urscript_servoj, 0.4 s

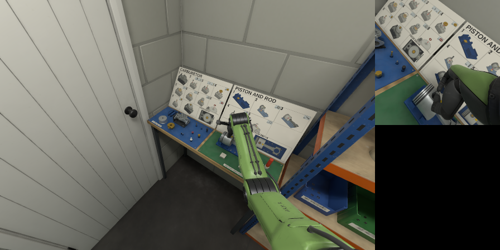R joints 35 16 70 -71 23, 660 -328 87, 1 1 -100, 88 -47 0, 3, tips 17 33 107, 18 59 108, 6 44 68, -10 42 60. Torso joints 827. Base. Camera 131 -13 703, 71 -11 -69, -15 -99 0
servoj([0.6044, 0.2738, 1.2254, -1.2365, 0.4035])
rq_move(246)
set_thumb([0.017, 0.033, 0.107])
set_index([0.018, 0.059, 0.108])
set_middle([0.006, 0.044, 0.068])
set_ring([-0.010, 0.042, 0.060])
set_torso([0.827])
set_base([0.000, 0.000, 0.0000])

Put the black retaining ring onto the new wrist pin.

servoj([0.6013, 0.2714, 1.2109, -1.2188, 0.4047])
rq_move(255)
set_thumb([0.017, 0.035, 0.105])
set_index([0.018, 0.056, 0.106])
set_base([0.000, 0.000, 0.0001])
